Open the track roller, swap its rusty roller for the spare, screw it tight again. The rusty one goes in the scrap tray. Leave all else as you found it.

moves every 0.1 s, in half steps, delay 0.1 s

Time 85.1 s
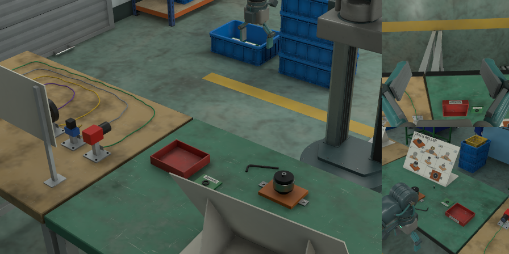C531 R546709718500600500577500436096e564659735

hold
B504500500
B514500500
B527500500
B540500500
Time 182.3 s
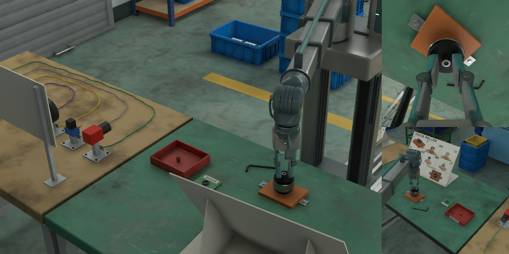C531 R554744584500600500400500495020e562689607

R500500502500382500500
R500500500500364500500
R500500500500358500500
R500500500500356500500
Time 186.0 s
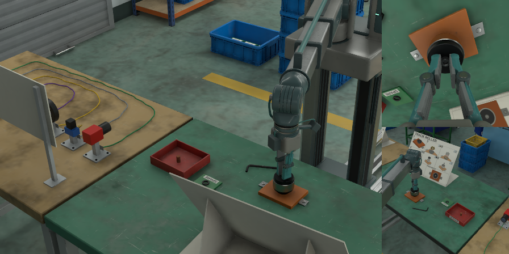C531 R554744584500600500527500404012e562689607

R502500500500654500500
R504500500500652500500
R504500500500640500500
R502500500500622500500
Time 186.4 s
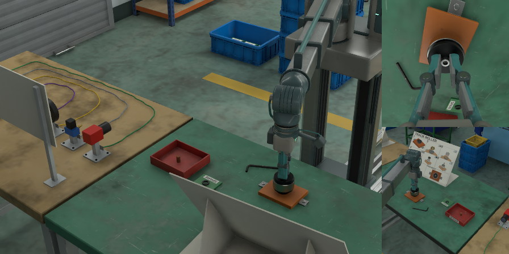C531 R554744584500600500437500422012e562689607

R502498498500596500500
R502498498500570500500
R502498498500544500500
hold
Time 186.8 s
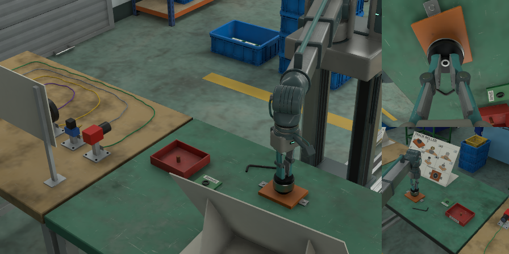C531 R554744584499600501413500450012e562689607

hold
hold
hold
R502500500498500498510
hold
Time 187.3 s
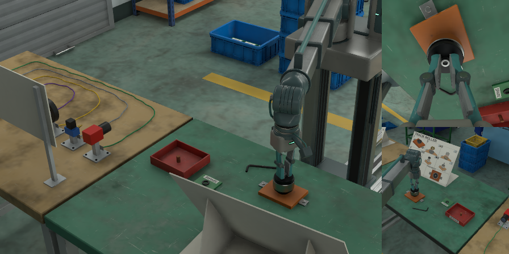C531 R554744584499600501411500454012e562689607

hold
hold
R502498498500498500500
hold
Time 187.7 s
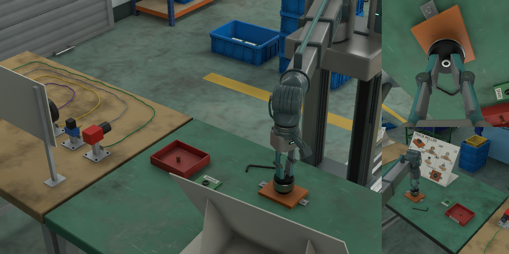C531 R554745584500600500411500454022e562689608

R498494498
R500472502500496500500
R498450504500488500500
R495450514500454500500
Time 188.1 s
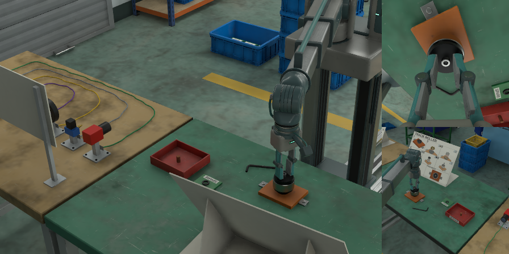C531 R554742584500600500412500452022e562685608

R488466525500418500500
R486484533500390500500
R484496537500378500500
R484502537500374500500
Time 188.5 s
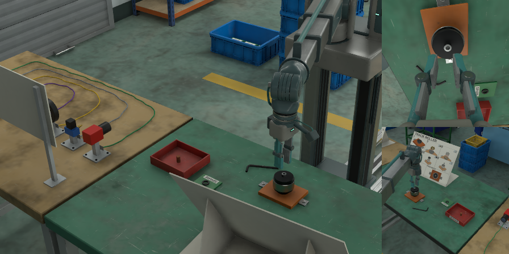C531 R553736588500600500442500419022e560682612

R482504537500372500500
R484504537500372500500
R484504537500372500500
R484504539500372500500
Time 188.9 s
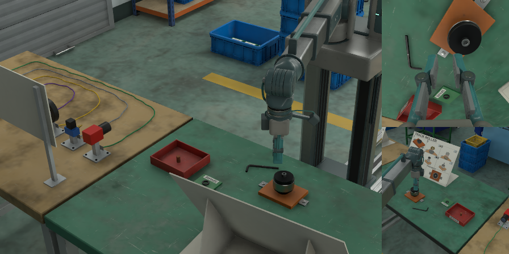C531 R550737594500600500511500401022e558682618

R482504539500372502500
R482504539500372502500
R484504537500372502500
R484504537502372500500
